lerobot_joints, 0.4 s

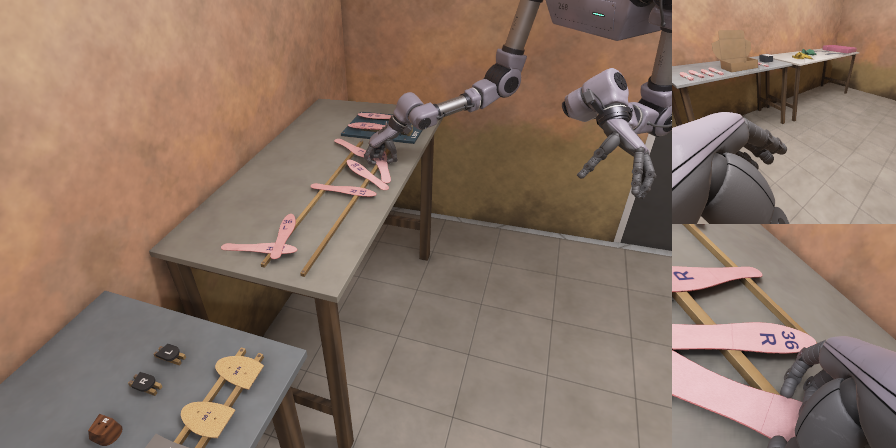R joints 8 2 77 -14 -52 35, 525 -320 807, 1 7 -100, 89 -46 -2, 21, tips 16 21 108, 23 71 110, 5 43 74, -11 40 66, -27 38 59. L joints -18 -3 133 -51 -88 105, 328 399 1053, 58 21 -79, 27 -96 -5, 96, tips 15 12 123, 26 -105 124, 5 -106 125, -16 -106 122, -40 -102 103. Torso joints 639. Base. Camera 1152 1017 1628, -25 -77 -58, -93 37 -9
{"right_j1.pos": 7.9, "right_j2.pos": 2.1, "right_j3.pos": 76.6, "right_j4.pos": -14.0, "right_j5.pos": -51.7, "right_j6.pos": 34.6, "right_grip.pos": 22, "right_thumb_x.pos": 15.8, "right_thumb_y.pos": 21.2, "right_thumb_z.pos": 108.5, "right_index_x.pos": 23.1, "right_index_y.pos": 70.7, "right_index_z.pos": 109.6, "right_middle_x.pos": 5.0, "right_middle_y.pos": 43.4, "right_middle_z.pos": 73.8, "right_ring_x.pos": -11.3, "right_ring_y.pos": 39.9, "right_ring_z.pos": 65.6, "right_little_x.pos": -27.1, "right_little_y.pos": 37.9, "right_little_z.pos": 59.1, "left_j1.pos": -17.9, "left_j2.pos": -3.5, "left_j3.pos": 133.4, "left_j4.pos": -50.7, "left_j5.pos": -87.6, "left_j6.pos": 105.2, "left_grip.pos": 100, "left_thumb_x.pos": 15.0, "left_thumb_y.pos": 12.0, "left_thumb_z.pos": 123.1, "left_index_x.pos": 25.9, "left_index_y.pos": -105.4, "left_index_z.pos": 124.4, "left_middle_x.pos": 5.0, "left_middle_y.pos": -106.2, "left_middle_z.pos": 125.3, "left_ring_x.pos": -16.1, "left_ring_y.pos": -106.4, "left_ring_z.pos": 121.7, "left_little_x.pos": -39.7, "left_little_y.pos": -102.0, "left_little_z.pos": 103.2, "t1.pos": 639.2, "forward.pos": 0.0, "left.pos": 0.0, "turn_left.pos": 0.0}

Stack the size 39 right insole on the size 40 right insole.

{"right_j1.pos": 7.9, "right_j2.pos": 2.1, "right_j3.pos": 77.0, "right_j4.pos": -13.9, "right_j5.pos": -52.2, "right_j6.pos": 34.5, "right_grip.pos": 17, "right_thumb_x.pos": 15.7, "right_thumb_y.pos": 23.3, "right_thumb_z.pos": 107.5, "right_index_x.pos": 23.0, "right_index_y.pos": 67.5, "right_index_z.pos": 108.7, "right_middle_x.pos": 5.0, "right_middle_y.pos": 43.4, "right_middle_z.pos": 71.3, "right_ring_x.pos": -11.3, "right_ring_y.pos": 39.9, "right_ring_z.pos": 63.1, "right_little_x.pos": -27.1, "right_little_y.pos": 37.9, "right_little_z.pos": 56.1, "left_j1.pos": -18.0, "left_j2.pos": -3.4, "left_j3.pos": 133.5, "left_j4.pos": -50.6, "left_j5.pos": -87.6, "left_j6.pos": 105.2, "left_grip.pos": 100, "left_thumb_x.pos": 15.0, "left_thumb_y.pos": 11.9, "left_thumb_z.pos": 123.1, "left_index_x.pos": 25.9, "left_index_y.pos": -105.4, "left_index_z.pos": 124.4, "left_middle_x.pos": 5.0, "left_middle_y.pos": -106.2, "left_middle_z.pos": 125.3, "left_ring_x.pos": -16.1, "left_ring_y.pos": -106.4, "left_ring_z.pos": 121.7, "left_little_x.pos": -39.7, "left_little_y.pos": -102.0, "left_little_z.pos": 103.2, "t1.pos": 639.2, "forward.pos": 0.1, "left.pos": 0.1, "turn_left.pos": 0.0}
